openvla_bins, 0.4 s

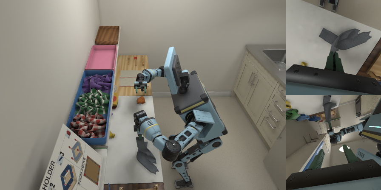R -16 -28 1770, 4 61 -79, 100 -1 4, 60. L -19 304 1517, -1 78 63, 13 62 -77, 4. Base. Camera 1348, 2 -78 -62

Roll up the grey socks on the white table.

128 128 128 128 128 128 139 123 142 127 127 133 131 12 128 128 128
